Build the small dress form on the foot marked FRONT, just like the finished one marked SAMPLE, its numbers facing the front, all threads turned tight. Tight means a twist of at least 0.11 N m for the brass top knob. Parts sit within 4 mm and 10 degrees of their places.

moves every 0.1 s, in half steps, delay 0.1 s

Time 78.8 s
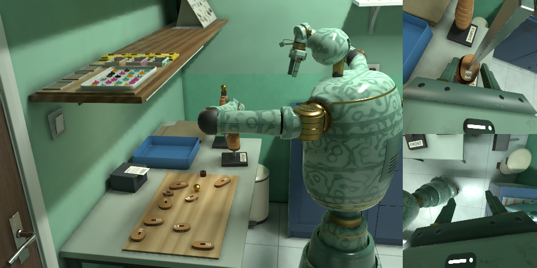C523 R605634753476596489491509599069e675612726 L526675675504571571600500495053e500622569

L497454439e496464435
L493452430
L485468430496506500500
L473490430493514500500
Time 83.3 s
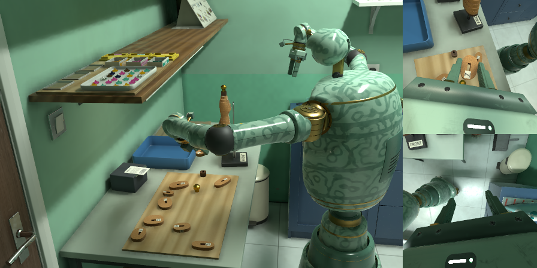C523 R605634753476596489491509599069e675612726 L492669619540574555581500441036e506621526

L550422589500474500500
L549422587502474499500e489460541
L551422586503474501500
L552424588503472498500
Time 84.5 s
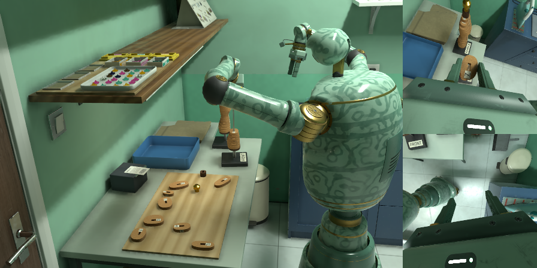C523 R605634753476596489491509599069e675612726 L524630672505571570600500492036e506593562

L504530502
L501518502
hold
L500504500
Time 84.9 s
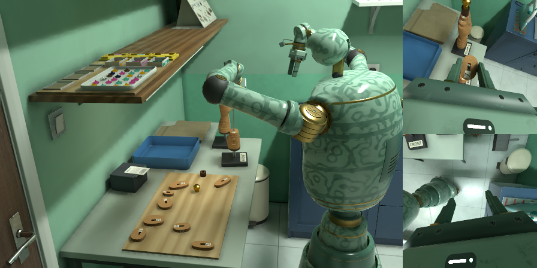C523 R605634753476596489491509599069e675612726 L526635674504571571600500494036e506594565

hold
L501500497
hold
hold
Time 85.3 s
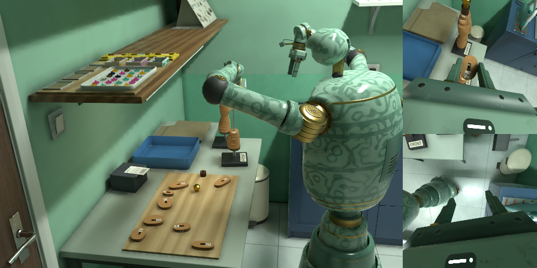C523 R605634753476596489491509599069e675612726 L526636674504571571600500494036e506594565

L504500502
L505504504
L504512502
L503520501
L502526499
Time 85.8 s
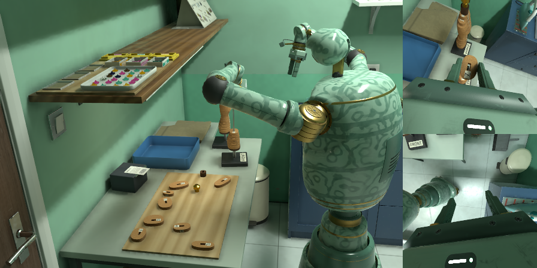C523 R605634753476596489491509599069e675612726 L526637675504571571600500494036e506595566

L501528497
L501534497
L502546499
L500572500
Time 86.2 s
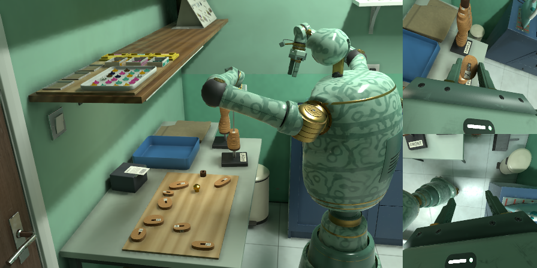C523 R605634753476596489491509599069e675612726 L526643675504571571600500494036e505597567

L500594500e488542514
L500600500e488548512
L501592497e490548511
L501570497e493544511
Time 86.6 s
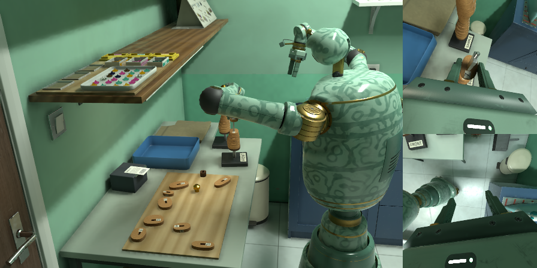C523 R605634753476596489491509599069e675612726 L526661675504571571600500494037e502606569

L500542500500500500513e496524505
L500520500
hold
hold
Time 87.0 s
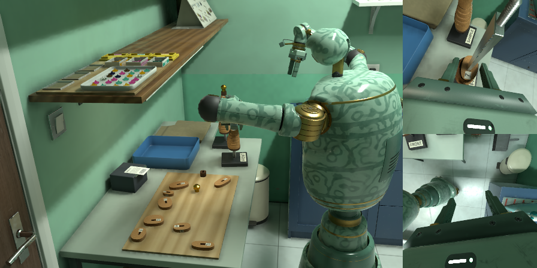C523 R605634753476596489491509599069e675612726 L526671675504571571600500494050e502612571

hold
hold
L500492472
L497488444
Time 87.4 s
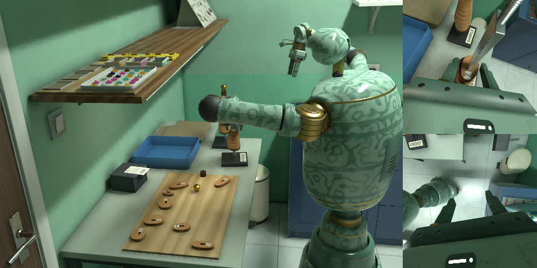C523 R605634753476596489491510599069e675612726 L526672675504571571600500494050e502612571

L495484417
L493484402
L482492395496498500500e507492394
L468504391493496500500e516492389
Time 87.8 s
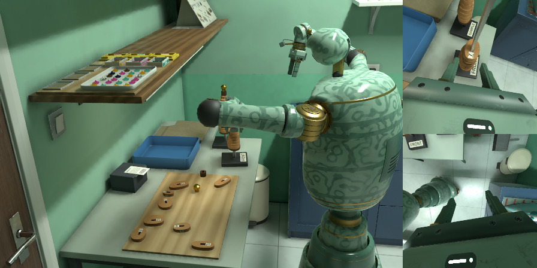C523 R605634753476596489491510599069e675612726 L525669660504570571600500495050e501611555

L455514387490494499500
L446520384488494500504
L440528382486492499500e538536387
L437530384486492499504
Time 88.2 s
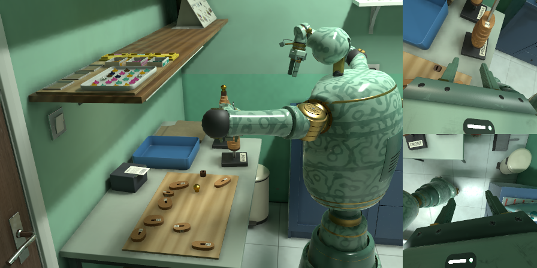C523 R605634753476596489491510599069e675612726 L516671637501574567600500498054e505612531

L438530386488494500500
L438528386490494499504
L437530384490494499500
L437530384490496499504
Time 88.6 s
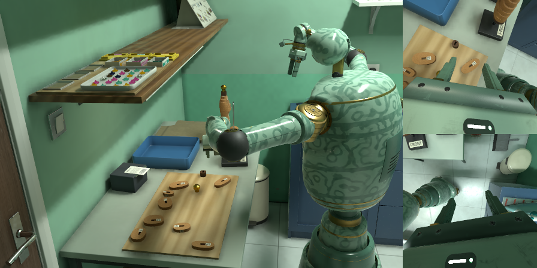C523 R605634753476596489491510599069e675612726 L503677614498579561600500503062e517621510

L438530383491498501500
L438528383491498501504
L439526380491498501500
L441526379493498500503
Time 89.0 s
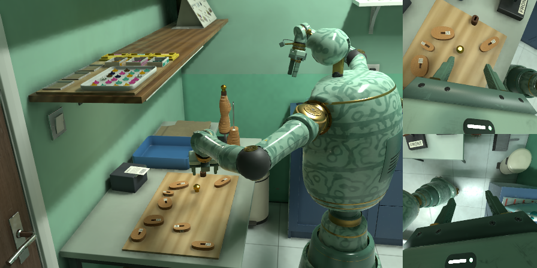C523 R605634753476596489491510599069e675612726 L490683590497583556600500505070e529629497

L443526380493498500500e536520479
L445528379493500500500
L447530383
L452534387495500499500
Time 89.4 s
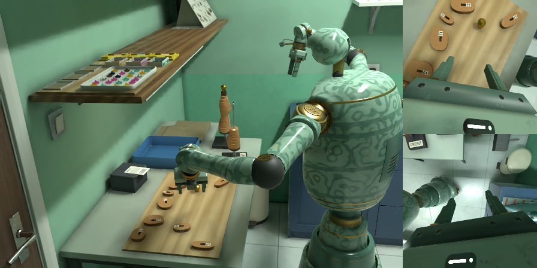C523 R605634753476596489491509599069e675612726 L479688566497585553600500506073e537632492

L463538410495502499500
L475544438496502500500e490502506
L487550466e488504507
L495550487e486498508
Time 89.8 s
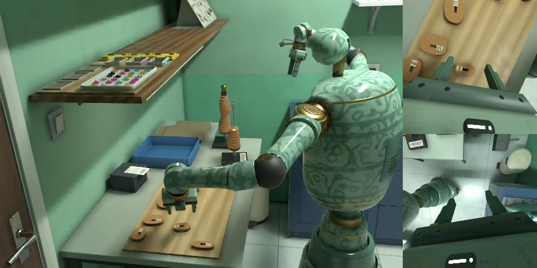C523 R605634753476596489491509599069e675612726 L471696547498586551600499505073e537632492

L498534497
L500514500
L502502499
hold
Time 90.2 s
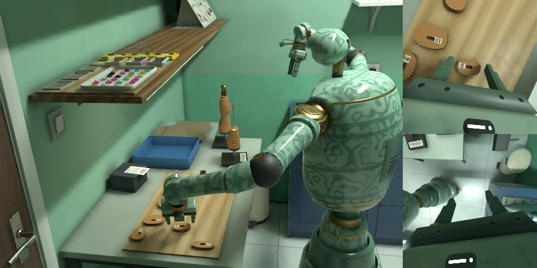C523 R605634753476596489491509599069e675612726 L470704545498586551600500505073e535631493

hold
hold
L502514499e495492503
L502528499e486488508
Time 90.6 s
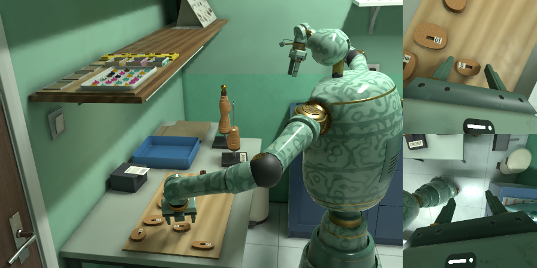C523 R605634753476596489491509599069e675612726 L470704545497586550600500505073e535631493

L502526499e486490508
L501514502498500501484e493494504
L500504500
L500500500500500500500
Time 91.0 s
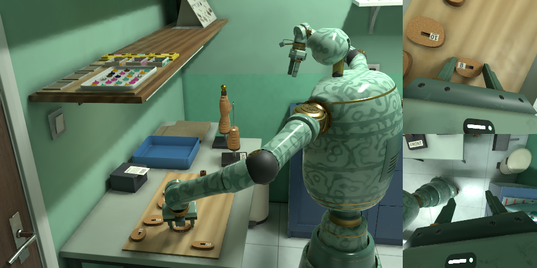C523 R605634753476596489491509599069e675612726 L470709546497587550600500505060e533629494

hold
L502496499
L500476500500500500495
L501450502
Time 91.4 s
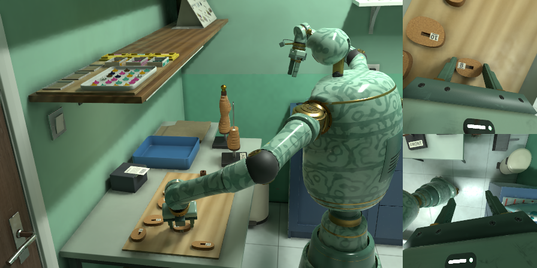C523 R605634753476596489491509599069e675612726 L470708545498587550600500505060e533629494

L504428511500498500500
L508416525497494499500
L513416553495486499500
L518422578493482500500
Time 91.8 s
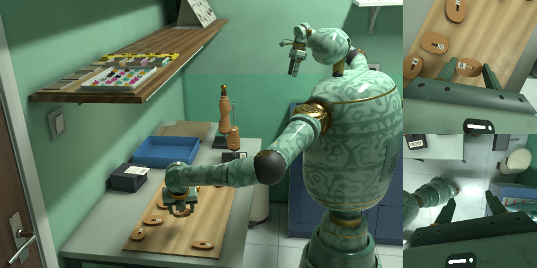C523 R605634753476596489491509599069e675612726 L471693549496587549600500508060e537629492

L524430592492478498500e487496510
L529432601492476498500e473498518
L531434607492472498500
L532438606494472497500
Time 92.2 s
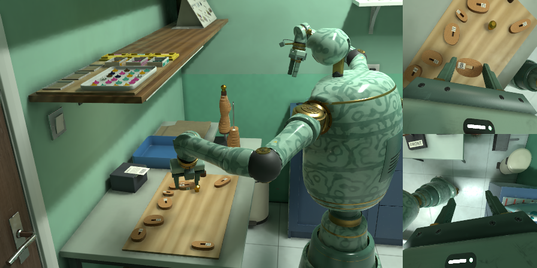C523 R605634753476596489491509599069e675612726 L477678568489590541597500524060e534627493

L535442607496472498500
L537442606496470498500
L538442605496468498500
L540442604496468498500
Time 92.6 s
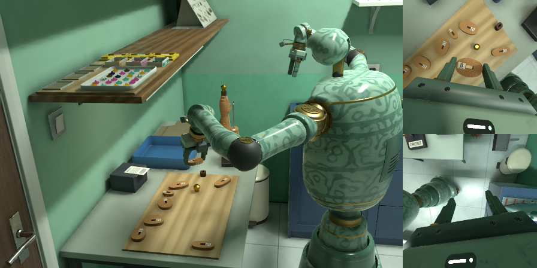C523 R605634753476596489491509599069e675612726 L484666591483592535590500545059e522623503

L543444605499466498500
Re499500498 L543446605499466498500e442450603
L545446604500466500500
L545446604500464500500
